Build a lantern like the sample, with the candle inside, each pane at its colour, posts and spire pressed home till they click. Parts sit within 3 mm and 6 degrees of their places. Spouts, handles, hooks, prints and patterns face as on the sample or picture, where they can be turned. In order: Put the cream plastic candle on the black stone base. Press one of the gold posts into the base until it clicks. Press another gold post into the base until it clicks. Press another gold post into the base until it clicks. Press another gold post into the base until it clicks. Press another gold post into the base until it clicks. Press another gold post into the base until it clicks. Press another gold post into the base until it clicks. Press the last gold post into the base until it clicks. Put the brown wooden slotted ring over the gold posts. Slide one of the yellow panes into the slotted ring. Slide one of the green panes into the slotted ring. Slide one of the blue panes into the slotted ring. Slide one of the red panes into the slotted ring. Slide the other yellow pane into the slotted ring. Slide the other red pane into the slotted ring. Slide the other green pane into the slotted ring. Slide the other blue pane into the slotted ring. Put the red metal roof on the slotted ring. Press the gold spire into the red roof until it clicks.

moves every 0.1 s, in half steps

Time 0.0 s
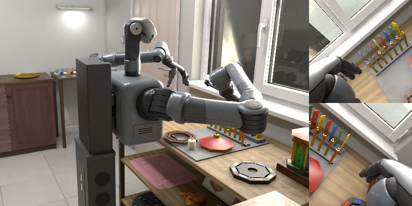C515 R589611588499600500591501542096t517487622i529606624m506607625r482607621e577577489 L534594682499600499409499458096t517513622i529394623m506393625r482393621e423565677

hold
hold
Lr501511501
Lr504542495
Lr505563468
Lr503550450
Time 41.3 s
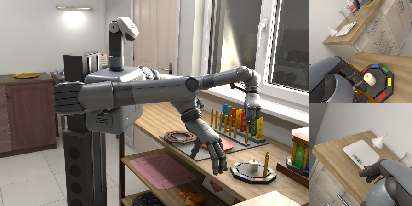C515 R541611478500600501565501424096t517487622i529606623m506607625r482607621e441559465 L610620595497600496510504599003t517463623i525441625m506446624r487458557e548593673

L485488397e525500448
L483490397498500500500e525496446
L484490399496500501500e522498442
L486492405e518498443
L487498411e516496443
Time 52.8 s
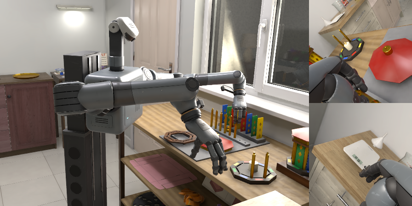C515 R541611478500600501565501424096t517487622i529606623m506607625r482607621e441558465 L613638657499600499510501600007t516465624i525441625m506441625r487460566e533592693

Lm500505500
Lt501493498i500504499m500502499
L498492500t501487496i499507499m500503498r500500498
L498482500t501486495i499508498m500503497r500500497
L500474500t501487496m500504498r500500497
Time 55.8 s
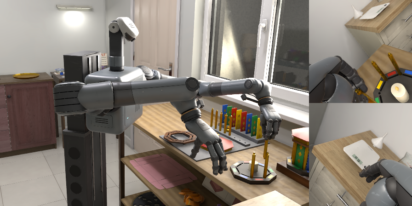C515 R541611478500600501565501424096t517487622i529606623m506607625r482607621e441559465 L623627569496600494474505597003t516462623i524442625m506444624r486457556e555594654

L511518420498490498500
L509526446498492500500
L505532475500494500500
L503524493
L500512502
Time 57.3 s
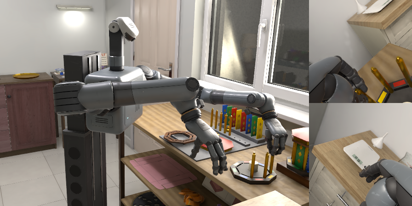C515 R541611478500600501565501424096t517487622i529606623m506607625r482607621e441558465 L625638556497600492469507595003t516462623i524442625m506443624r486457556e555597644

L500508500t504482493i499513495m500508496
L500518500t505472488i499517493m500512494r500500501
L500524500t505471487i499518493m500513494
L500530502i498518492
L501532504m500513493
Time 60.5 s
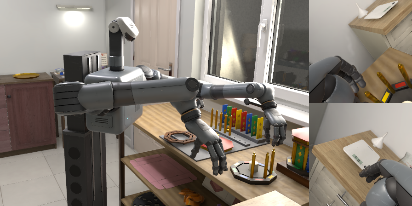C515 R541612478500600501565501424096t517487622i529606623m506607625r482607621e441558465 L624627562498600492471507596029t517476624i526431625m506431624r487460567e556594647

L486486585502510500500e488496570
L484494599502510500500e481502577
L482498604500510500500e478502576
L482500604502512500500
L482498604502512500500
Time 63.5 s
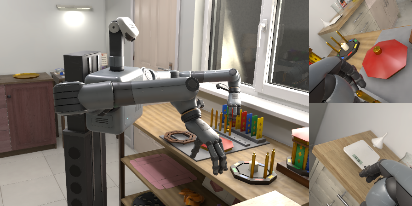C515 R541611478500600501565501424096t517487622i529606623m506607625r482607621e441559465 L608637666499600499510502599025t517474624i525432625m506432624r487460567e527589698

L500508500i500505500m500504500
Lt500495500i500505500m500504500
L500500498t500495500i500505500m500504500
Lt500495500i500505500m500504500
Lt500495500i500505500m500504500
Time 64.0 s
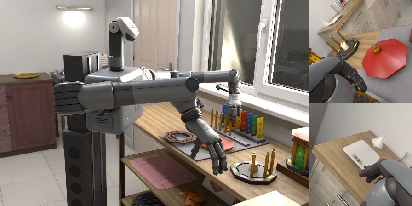C515 R541611478500600501565501424096t517487622i529606623m506607625r482607621e441559465 L608638666500600499510501599010t517466624i525440625m506438624r487460567e527589698

Lt500495500i499505500m500504500
Lt500499500i500501500m500504501
Lm500504500
Lm500505500
L500498500t501493498i500504499m500501499
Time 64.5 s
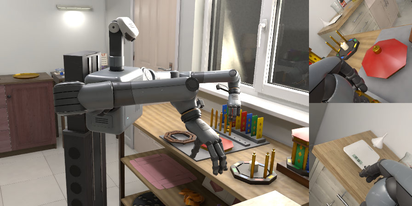C515 R541611478500600501565501424096t517487622i529606623m506607625r482607621e441559465 L608638666500600499510501599007t517466624i525441625m506443625r487460567e527589698

L500488500t501487496i499507498m500503498r500500498
L500478500t501485496i499507498m500504498r500500497
L500474500t501487496m500505498r500500497
L500476500m500505497r500500497
L500484500i499508497m500506497r500500497
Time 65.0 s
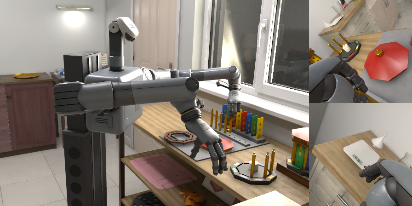C515 R541611478500600501565501424096t517487622i529606623m506607625r482607621e441559465 L608632666500600499510501599004t516462624i524442625m506442625r487460563e527587698

Lr500500497
Lr500500497
Lr500500497
L498498500t502487495m500506497r500499497
L497484494
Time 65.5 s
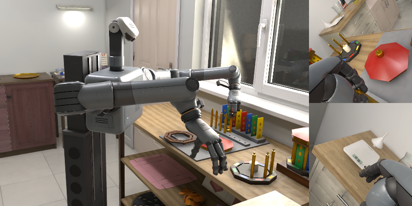C515 R541611478500600501565501424096t517487622i529606623m506607625r482607621e441559465 L608632666500600499510501599003t516463624i524443625m506443624r487459558e527587698

L498470484t502486495m500507497r500499499
L494468460498500500500r500499499
L491474437i499508497r500499499
L488486415r500499499e504500497
L488496401t502485495e505502495
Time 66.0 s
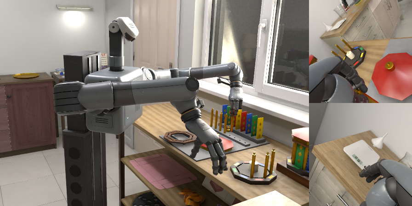C515 R541611478500600501565501424096t517487622i529606623m506607625r482607621e441559465 L606626650499600498510502599003t516463623i524443625m506443624r486458556e528586698

L485502397i499509497
L485502397498500500500
L485502397
L485504397
L485502397
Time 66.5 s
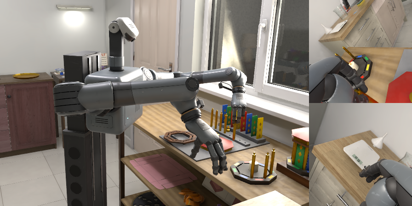C515 R541611478500600501565501424096t517487622i529606623m506607625r482607621e441559465 L602626622499600498510502599003t516463623i524443625m506443624r486458556e533590693

L485502397498500500500
L486502399e529512466
L486504399
L485502397498500498500
L485504397
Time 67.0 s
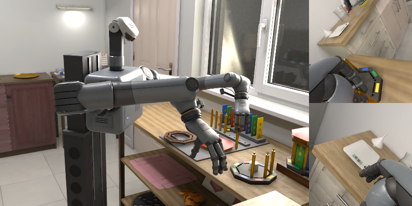C515 R541611478500600501565501424096t517487622i529606623m506607625r482607621e441558465 L597627594499600497510503599003t516462623i524443625m506443624r486458556e541594683

L485502397
L485504397498500500500
L486504399
L486504401
L485506409e522504442
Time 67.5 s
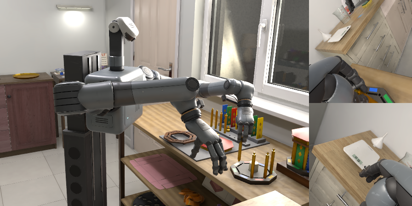C515 R541611478500600501565501424096t517487622i529606623m506607625r482607621e441558465 L593628566498600497511503599003t516462623i524443625m506443624r486458556e550598665

L487512423e517504449
L493520449e507508467
L496524474
L499516492
R500500502 L500506502
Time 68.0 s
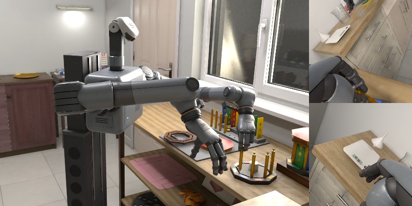C515 R541611478500600501565501424096t517487622i529606623m506607625r482607621e441558465 L592633556499600497511503599003t516462623i524443625m506443624r486458556e552600657

hold
L500500500
L500502500498500500500
L500508500
L502514500498502500500
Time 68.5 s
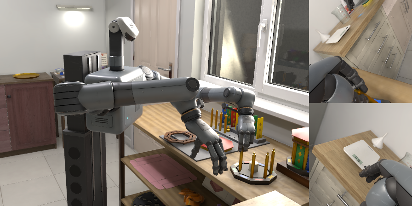C515 R542611478500600501565501424096t517487622i529606623m506607625r482607621e441559465 L592634557499600496511505599003t516462623i524443625m506443624r486458556e552601657

R498498500 L502520500
L500520500
L498512500
R500500500
hold
L500500500
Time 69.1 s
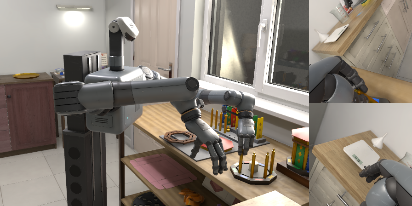C515 R541611478500600501565501424096t517487622i529606623m506607625r482607621e441558465 L592637556498600495511505599003t516462623i524443625m506443624r486458556e551602657

L500502500t502482494i499511496m500509496
L500508500t504473488i499516493m500513493r500500501
L500516500t504471487i499517493m500514493
L500524502
L500530502m500514493
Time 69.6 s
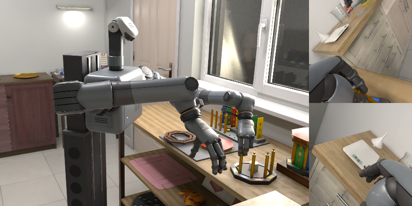C515 R541611478500600501565500424096t517487622i529606623m506607625r482607621e441558465 L592638556499600494511506599002t516462623i524444625m506443624r486457557e551603657

L500530502
Lt505470486r500500499
L500528502503500504500
hold
L500526502
L500508502
L500492502
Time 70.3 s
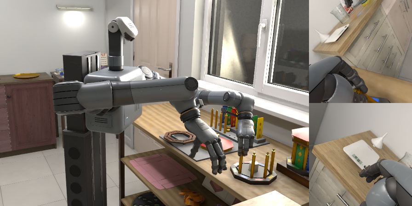C515 R541611478500600501565500424096t517487622i529606623m506607625r482607621e441558465 L592638557499600494511506599002t516461623i524444625m506443624r486458556e551603657

L500490498
hold
hold
L498492500
hold
hold
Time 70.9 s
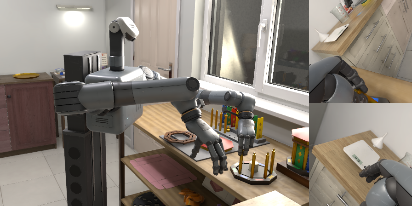C515 R542611478500600501565501424096t517487622i529606623m506607625r482607621e441558465 L592638557498600495511505599002t516461623i524443625m506443625r486458556e551603657

L498496500t502484494i499508497m500508496
L498498500t499500500i500501500m500501500
Lt500501500i500499500m500499500
Lt500501500i500498500m500498500
Lt500501499i500498499m500498499
Lt500502499i500497499m500498499
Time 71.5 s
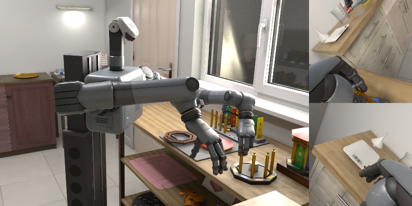C515 R541611478500600501565501424096t517487622i529606623m506607625r482607621e441558465 L592638556498600495511505599008t516465623i525441625m506440625r486458556e551603657

Lt501509500i501492500m500492500r500501504
Lt501511500i501490500m500490500r500502506
Lm500493500r500502507
Li500497500r500501506
L500498500t500501500r500500504
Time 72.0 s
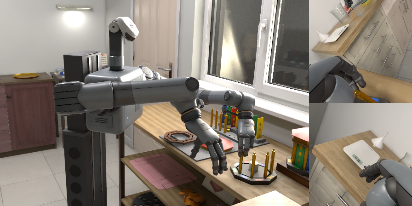C515 R541611478500600501565501424096t517487622i529606623m506607625r482607621e441558465 L592638557498600495511505599028t516476623i526431625m506430624r487460565e551603657

L500482500
L500462500r500500501
L499454506r500500501
L501454518
L504464544
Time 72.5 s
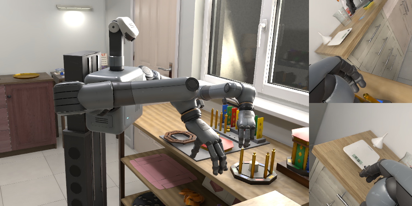C515 R541611478500600501565501424096t517487622i529606623m506607625r482607621e441558465 L592628559498600495511505599028t516476623i526431625m506430624r487460566e552599658

L506478572
L508490596e478486570
L509496608502500500500
L510498610
L510498610
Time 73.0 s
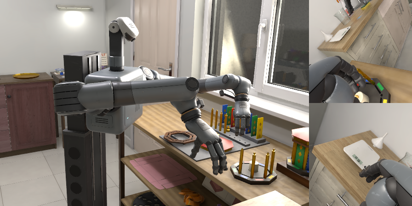C515 R541611478500600501565501424096t517487622i529606623m506607625r482607621e441559465 L595625586499600495511505599028t516476623i526431625m506430624r487460567e545596676

L510498610
L510498610
L510498610502500500500
L510498610
L510498610e463472542
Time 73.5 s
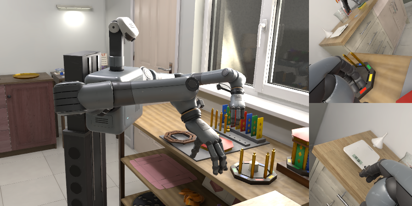C515 R541611478500600501565501424096t517487622i529606623m506607625r482607621e441558465 L598625616499600496511505599028t516476623i526431625m506430624r487460567e534592692

L510498610502498502500
L510498610
L509500608502500500500
L510498610
L510498610
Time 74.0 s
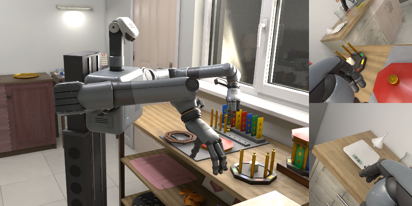C515 R541611478500600501565501424096t517487622i529606623m506607625r482607621e441558465 L601624646500600496510504599028t516476623i526431625m506430624r487460567e525585700

L510498610504500501500e482480513
L509498608e491478507
L508502600e496490503
L506508586502500500500
L504520558
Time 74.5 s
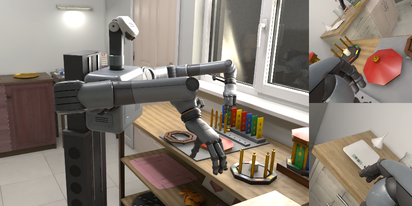C515 R541611478500600501565501424096t517487622i529606623m506607625r482607621e441558465 L603626673499600497510503599028t516476623i526431625m506430624r487460567e522582702

L504526530
L501518510
hold
hold
hold
